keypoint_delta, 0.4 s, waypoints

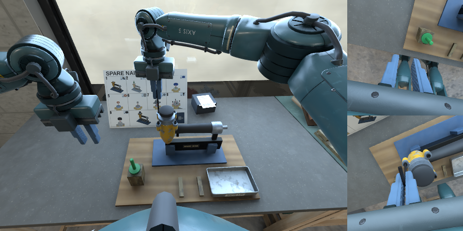R -55 284 417, 0 100 -1, 99 0 -10, 4. L -218 302 243, 1 100 1, 100 -1 6, 24. Base. Head -3 42. Camera 592, 0 67 74, 100 0 0

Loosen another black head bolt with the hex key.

R500494502506500489494500511 L500500501501501499501501499 B499500500
